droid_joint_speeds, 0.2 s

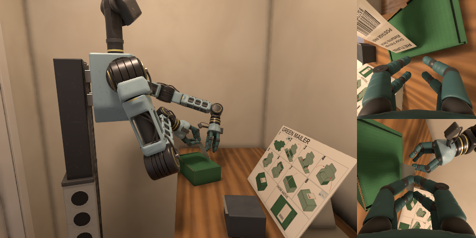R joints 16 17 -71 124 -28 -85 60, 404 30 975, 81 16 -56, 55 11 83, 0, tips 18 -10 131, 19 2 130, -19 -1 129, -19 -13 130. L joints 69 19 -89 49 112 -80 -83, 510 80 895, -34 -43 -84, 18 84 -51, 22, tips 18 20 131, 19 -19 131, -19 -19 131, -19 19 131. Torso joints 781. Base. Camera 19 -887 1260, 30 94 -19, 95 -31 -1

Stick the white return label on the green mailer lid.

[0.01, 0.00, 0.01, -0.01, 0.00, 0.02, -0.01, 1.00, 0.000, 0.000, 0.000, 0.000, 0.000, 0.000, 0.000, 0.000, 0.000, 0.000, 0.000, 0.000, 0.00, 0.00, 0.00, -0.01, 0.00, -0.01, -0.01, 0.80, 0.000, 0.000, 0.000, 0.000, 0.000, 0.000, 0.000, 0.000, 0.000, 0.000, 0.000, 0.000, 0.000, 0.000, 0.000, 0.00]
